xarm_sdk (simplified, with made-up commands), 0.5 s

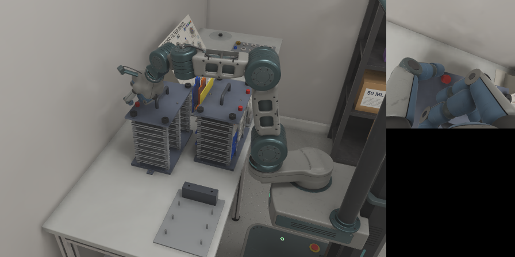R 683 31 263, 54 -24 -81, -41 -91 0, 32, tips 0 -27 157, -15 0 128, 0 24 157, 23 0 97. Base. Camera 166 965 951, 25 -75 -62, -95 -32 1
arm.set_servo_cartesian([683.4, 31.1, 263.5, -179.9, -36.1, -24.5])
arm.set_gripper_position(168)
arm.move_thumb(0.0, -26.7, 157.4)
arm.move_index(-15.1, 0.0, 128.4)
arm.move_middle(0.0, 24.0, 157.1)
arm.move_ring(22.6, 0.0, 96.8)
base.move(0.0, 0.0, 0.0)

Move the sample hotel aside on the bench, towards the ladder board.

arm.set_servo_cartesian([683.2, 31.2, 320.5, -180.0, -36.0, -24.5])
arm.set_gripper_position(156)
arm.move_thumb(0.0, -24.1, 157.3)
arm.move_index(-18.3, 0.0, 125.1)
arm.move_middle(0.0, 24.2, 157.2)
arm.move_ring(23.3, 0.0, 98.2)
